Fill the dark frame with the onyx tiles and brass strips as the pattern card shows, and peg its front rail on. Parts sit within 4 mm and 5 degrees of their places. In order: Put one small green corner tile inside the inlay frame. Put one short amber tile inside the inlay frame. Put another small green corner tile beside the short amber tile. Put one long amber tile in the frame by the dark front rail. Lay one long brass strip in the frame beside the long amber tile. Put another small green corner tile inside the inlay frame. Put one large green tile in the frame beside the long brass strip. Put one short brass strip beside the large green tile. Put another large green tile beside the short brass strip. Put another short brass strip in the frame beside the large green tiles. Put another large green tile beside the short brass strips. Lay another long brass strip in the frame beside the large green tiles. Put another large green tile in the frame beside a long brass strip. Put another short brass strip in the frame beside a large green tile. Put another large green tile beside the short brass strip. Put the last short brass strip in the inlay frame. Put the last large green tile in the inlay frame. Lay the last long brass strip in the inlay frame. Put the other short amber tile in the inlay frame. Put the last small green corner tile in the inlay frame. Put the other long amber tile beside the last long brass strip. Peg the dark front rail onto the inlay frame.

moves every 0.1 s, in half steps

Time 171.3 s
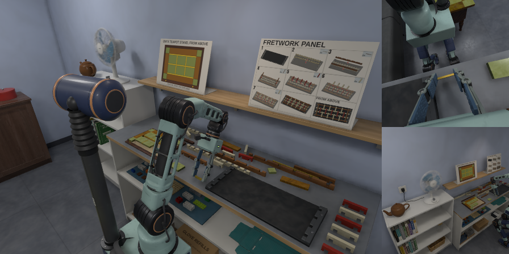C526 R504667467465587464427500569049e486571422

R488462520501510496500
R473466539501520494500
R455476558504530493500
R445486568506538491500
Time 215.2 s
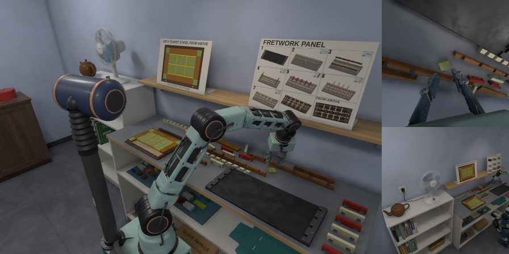C526 R592663480502592539400500506040e511581418

R500504500
R499516504500498500500
R496528507500496500500
R497532505
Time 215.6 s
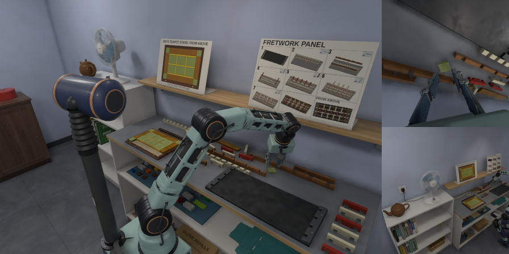C526 R592667481501592539400500504040e511582419

R500526502
R500520500
R500512500
R500504500
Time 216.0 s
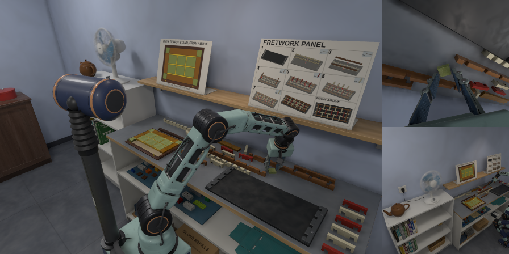C526 R592671481501592539400500504040e512582419

hold
R500500500498498500481
hold
R500500500500500500500
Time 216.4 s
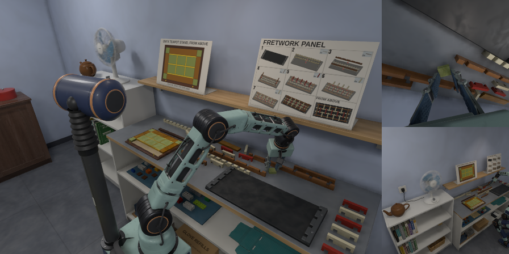C526 R592671481501592538400500503033e513583419

hold
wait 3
R500500500
hold
hold
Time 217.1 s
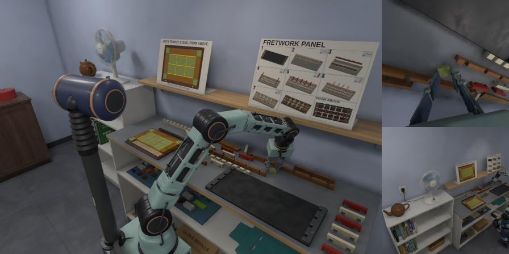C526 R592671481501592539400500503033e512583419

R500486500
R500472500
R500462500
R494462501
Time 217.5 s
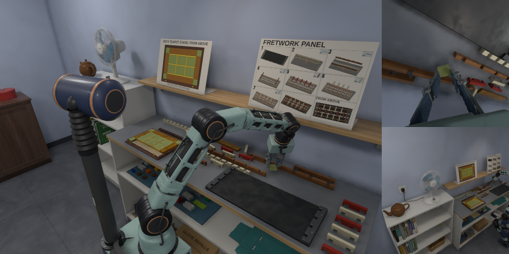C526 R592665481501592539400500503033e511582419

R465466501504506501500
R430470502506512499500
R403474516502516498500
R387480533498518502500
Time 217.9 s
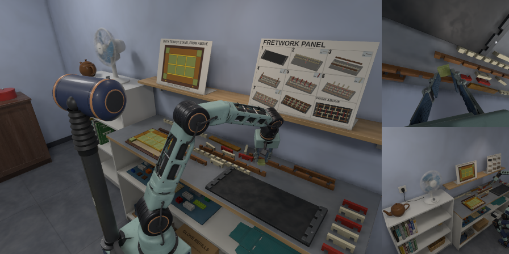C526 R578659482505591541401501512033e498573415

R382490545493516505500
R381496549491516506500
R380500555489516504500
R385500553489516504500
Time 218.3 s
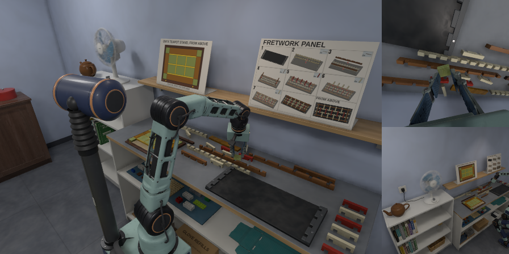C526 R549658495509594533403500526033e481568414

R385498553491516504500
R383500553491518504500
R385500551491518502500
R381500553491518502500
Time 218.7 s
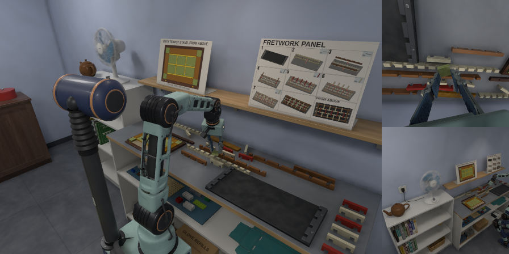C526 R523658507511596525408501539033e474566415

R381498549496516501500
R378500544498516502500
R378500538500518500500
R375500533502518498500
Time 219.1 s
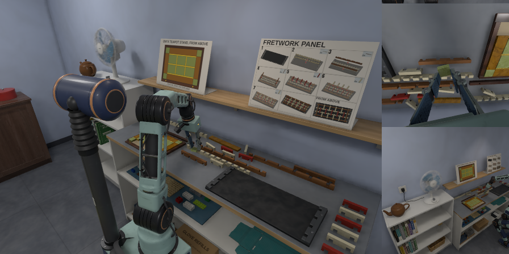C526 R496657517515596522414502550033e469566417

R374500527507516497500
R373502522509516498500
R375502521511516498500
R375506521511516496500
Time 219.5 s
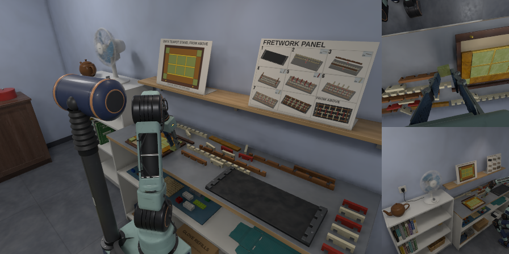C526 R468658522521594526420501561033e464567419

R388516517509514496500
R405524517507512497500
R430524514504510499500
R451516508504506501500e479508522
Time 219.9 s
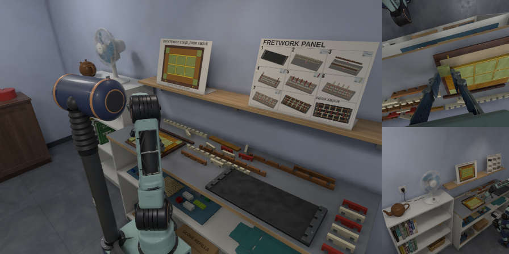C526 R449663526526593527426501567033e460569426

R477508503
R494502501
hold
hold
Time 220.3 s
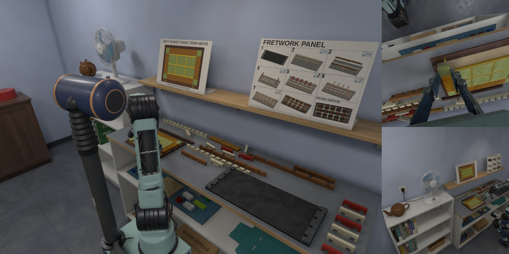C526 R447663526526592528426500568033e458569427

R500512500498502498500
R500522498
R500522498
R502516500
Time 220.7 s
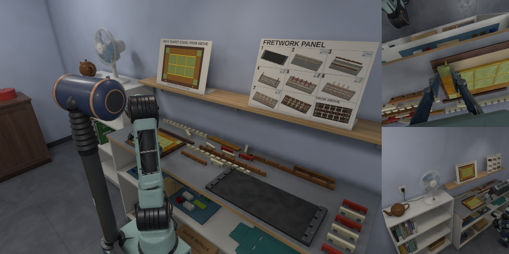C526 R447667526527592527427501568033e458570429

R508510502
R512506501
R508502500
R502504498
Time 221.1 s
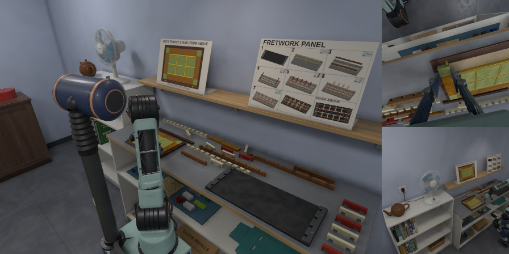C526 R449668526526592528427500568033e458570429

hold
hold
R502502498498500500510
R502502498498500500507
hold
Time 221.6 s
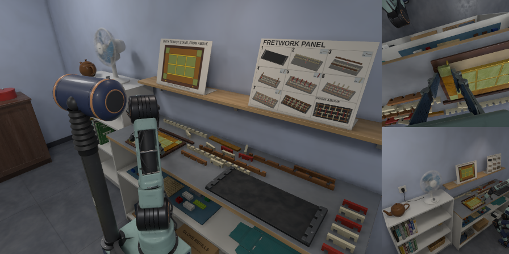C526 R449669526527593527427501568040e458570429

hold
hold
R500488500
R504474503502502502500
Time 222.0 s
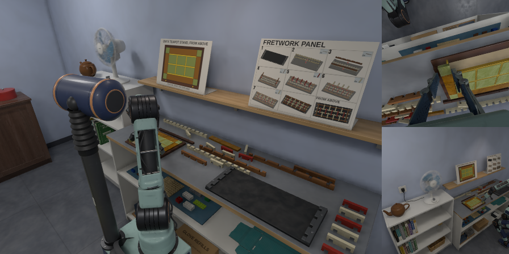C526 R449667526526593527427501568040e458570429

R521464506508510512500
R545460511514518521500
R568466516518526532500
R581476521520532541500
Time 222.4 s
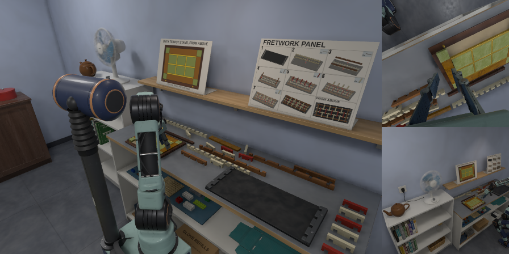C526 R460659529514593534440480578040e462567422

R589484525521536547500
R589492525518538549500
R590496521518536549500
R588496519518534549500
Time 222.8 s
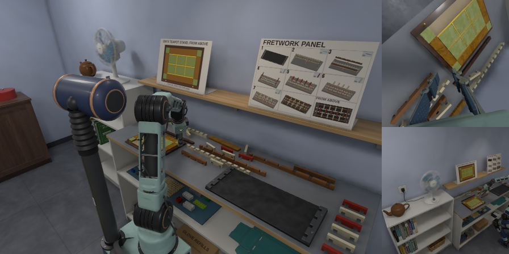C526 R480657533491588547476453585040e468567418

R588496517516536552500
R587498516513534554500
R585498516511530553500
R587498516511530555500
